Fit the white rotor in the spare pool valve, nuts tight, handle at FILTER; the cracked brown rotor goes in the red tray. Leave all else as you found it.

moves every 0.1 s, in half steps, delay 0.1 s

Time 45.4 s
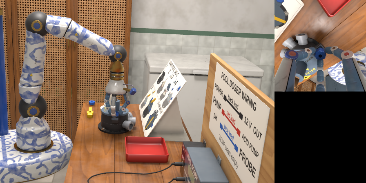C518 R485643620500600500407500463028t500478647i519511647m481511647e408553610

R500500500500492500500t500505497i494496497m507495496
R500500500500454500500t500509495i488493494m514492493
R500500500500414500500t500510496
R500500500500396500500i488493494m514493494
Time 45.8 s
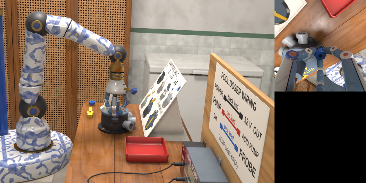C518 R485643619500600500414500449026t500479646i518510646m481510646e408553610

R500498500500392500500t500510496i487492493m515493493
R501498498501392498500t500512495i485491492m517492492
R501500498501392498500i485490492m518492492
R500498500500390500500
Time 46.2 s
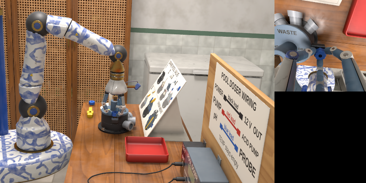C518 R485643619500600500476500403025t500480646i517510646m482509646e409553610

R500498500500392500500m518493492
R500500500501392498500
R500500500501392498500
R500498500500392500500
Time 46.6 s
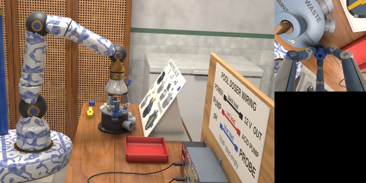C518 R485643619500600500556500417025t500480646i518510646m482510646e408553610

R500498500500392500500
R500500500501392498500
R500500500501392498500
R500500500500390500500
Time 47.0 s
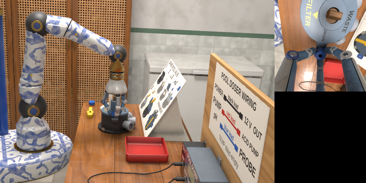C518 R485643619500600500599500484025t500480646i518510646m482510646e408553610

R502500501500392500500
R500500500500392500500
R500498500500392500500
R500498500500392500500
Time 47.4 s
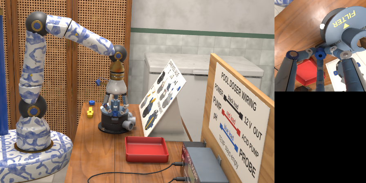C518 R485643619500600500579500562025t500480646i518510646m483510646e408553610

R500500500500390500500
R500500500500390500500i484490491
R500498500501392498500
R500500500501392498500
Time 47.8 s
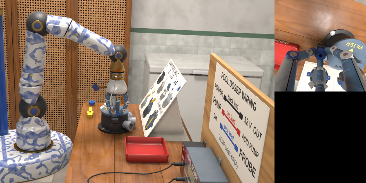C518 R485643619500600500508500600025t500480646i518510646m483510646e409553610

R500500500500390500500
R500498500500392500500
R498500499501392498500t500509496i488492493m513494494
R498500499501392498500t500503499i496497498m505498498
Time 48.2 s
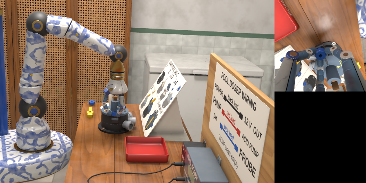C518 R485643620500600500432500573025t500480646i518510646m483510646e409553610

R498498499498398499500t500499500i501500500m500501500
R500500500498436499500t500499500i501501500m499501500
R500500500500478500500t500498500i502501500m499501500
Rt500498500i502501500m499501500
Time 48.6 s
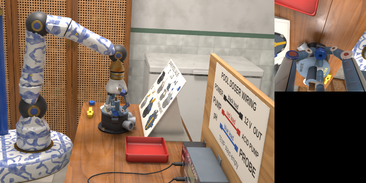C518 R485643620500600500401500515028t500478646i519511647m481511647e408553610

Rt500496500i504501500m497502500
Rt500497500i503501500m497503500
hold
R500500500500502500500t500499500i501501500
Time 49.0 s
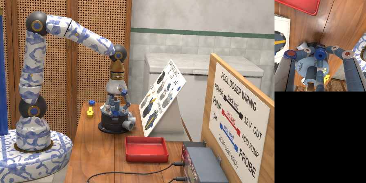C518 R485643619500600500401500514034t500475646i522512647m478512647e409553610

R500500500500536500500t500499500
R500500500500580500500
R500498500500604500500
R500498500499608502500
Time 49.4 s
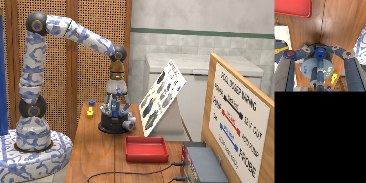C518 R485643619500600500409500542037t500474646i523513647m477514647e408553610

R500500500499608502500
R500500500500608500500
R500500500500608500500
R500500500502608501500
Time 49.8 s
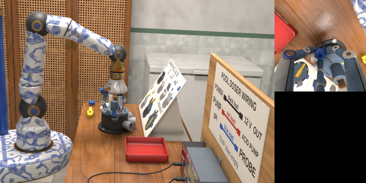C518 R485643619500600500469500595038t500473646i523513647m477514647e408553610

R501500498502608501500
R500500497499608502500
R500500500499608502500
R500500500500608500500
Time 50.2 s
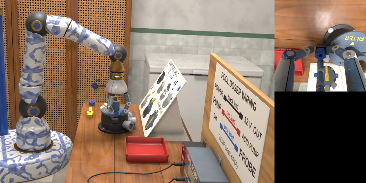C518 R485643619500600500548500588038t500473646i523513647m477514647e408553610

R500500500500608500500
R500498500500608500500
R500498500502608501500
R500500500502608501500
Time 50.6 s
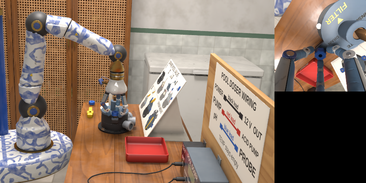C518 R485643619500600500597500524038t500473646i523513647m477514647e408553610

R500500500499608502500
R500500500499608502500
R500500500500608500500
R500500500500610500500
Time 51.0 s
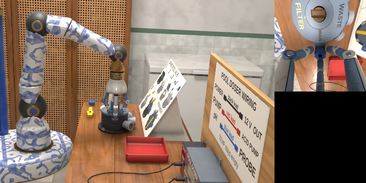C518 R485643619500600500584500446038t500473646i523513647m477514647e409553610

R500500500500608500500
R500500500500608500500
R500498500500608500500
R500498500499608502500
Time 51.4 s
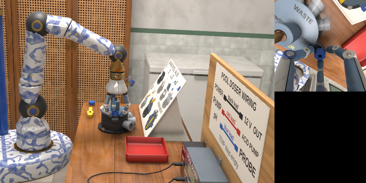C518 R485643619500600500516500401038t500473646i523513647m477514647e408553610

R500500500499608502500
R500500500500608500500t500501500i498499500m502498499
R500500500500608500500t500504500i495498500m505497499
R500500500500604500500m505497500
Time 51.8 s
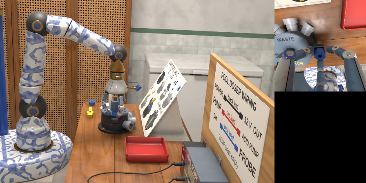C518 R485643619500600500439500421037t500474646i523513647m477514647e408553610

R500500500500572500500t500504500i495497500
R500500500500528500500t500504500i496497500m504497500
R500500500t500504500i498499500m499500500
Rt500503498i494497497m506496497
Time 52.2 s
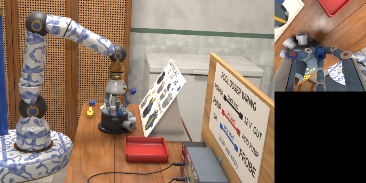C518 R485643619500600500407500462028t500478647i519510647m481512647e408553610

R500500500500496500500t500508496i488494494m512492494
R500500500500464500500t500510495i485492492m516491492
R500498500500420500500m515491493
R500498500500396500500t500510495i486492492m515492492
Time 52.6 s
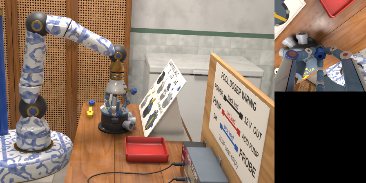C518 R485643619500600500412500452025t500479646i517510646m482510646e408553610

R500498500500390500500t500512495i485491492m517492492
R500498500501392498500
R500498500501392498500
R498498499501392498500
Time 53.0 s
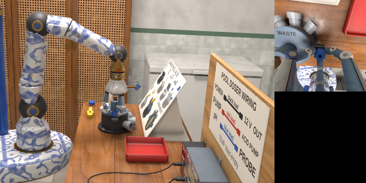C518 R485643619500600500473500404025t500479646i517510646m482510646e409553610

R498498499500390500500
R500498500500392500500
R500498500500392500500
R500498500501392498500
